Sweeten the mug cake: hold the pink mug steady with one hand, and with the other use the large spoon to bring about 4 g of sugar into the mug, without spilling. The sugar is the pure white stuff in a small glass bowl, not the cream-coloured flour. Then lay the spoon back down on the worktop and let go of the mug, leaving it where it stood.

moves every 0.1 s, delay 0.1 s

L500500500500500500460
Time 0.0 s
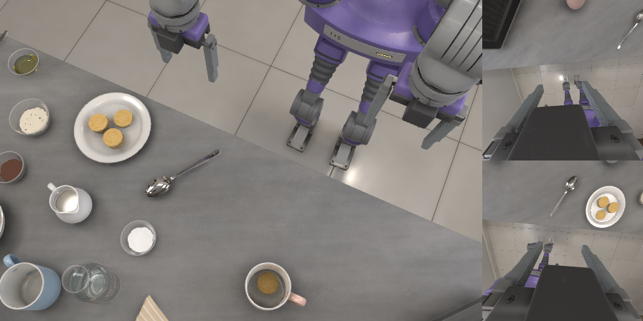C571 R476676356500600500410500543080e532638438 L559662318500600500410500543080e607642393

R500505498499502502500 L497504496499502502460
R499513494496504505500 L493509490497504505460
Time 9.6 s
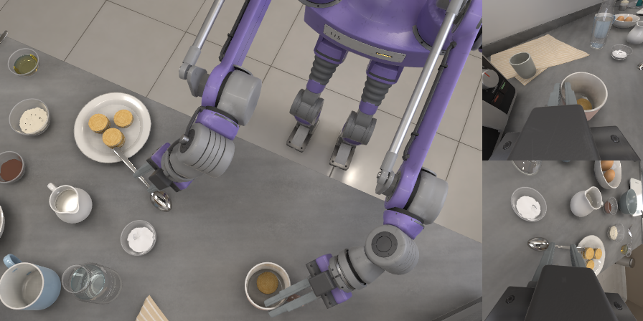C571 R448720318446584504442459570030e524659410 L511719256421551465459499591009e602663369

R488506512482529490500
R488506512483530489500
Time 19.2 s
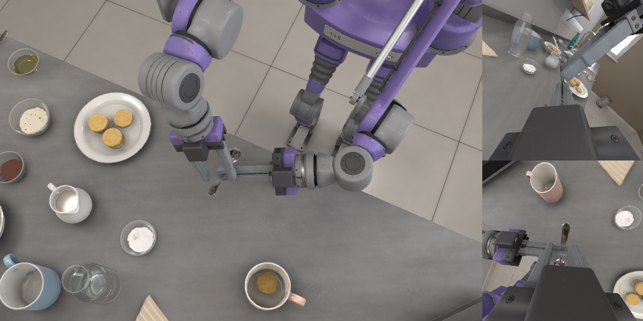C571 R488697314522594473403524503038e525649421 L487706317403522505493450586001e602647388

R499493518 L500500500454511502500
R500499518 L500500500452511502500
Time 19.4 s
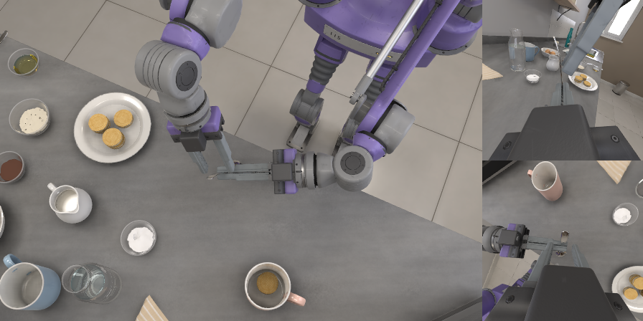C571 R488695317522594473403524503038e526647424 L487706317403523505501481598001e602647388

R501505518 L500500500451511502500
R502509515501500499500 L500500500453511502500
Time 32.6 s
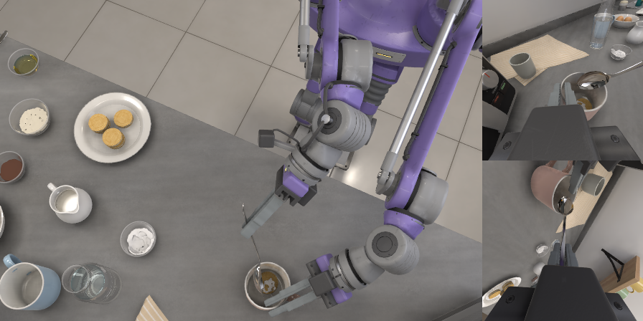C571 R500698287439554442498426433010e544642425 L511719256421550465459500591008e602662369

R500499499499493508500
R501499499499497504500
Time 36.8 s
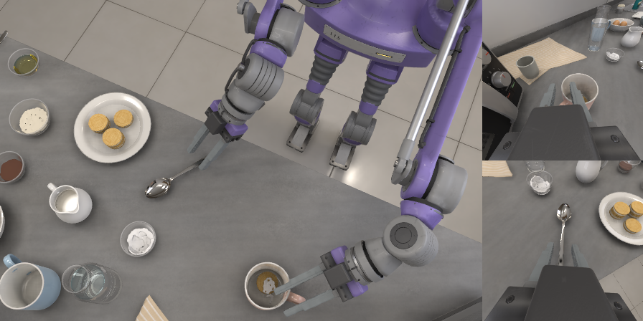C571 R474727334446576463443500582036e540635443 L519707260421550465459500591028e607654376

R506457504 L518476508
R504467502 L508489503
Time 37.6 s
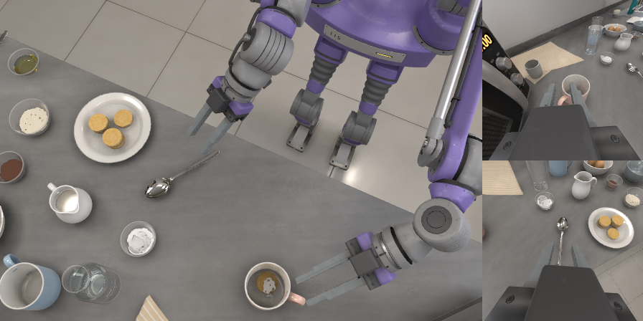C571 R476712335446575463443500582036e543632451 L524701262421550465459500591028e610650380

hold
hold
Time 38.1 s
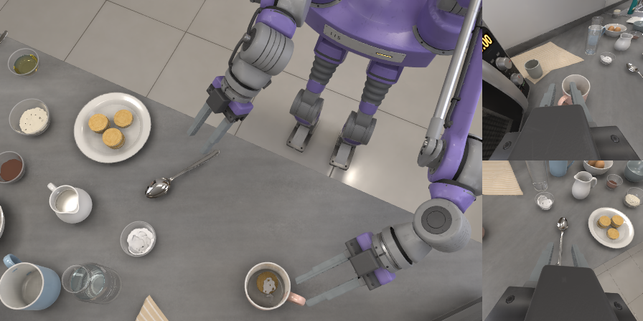C571 R476712335446575463443500582036e543632451 L524701262421550465459500591028e610650379

done
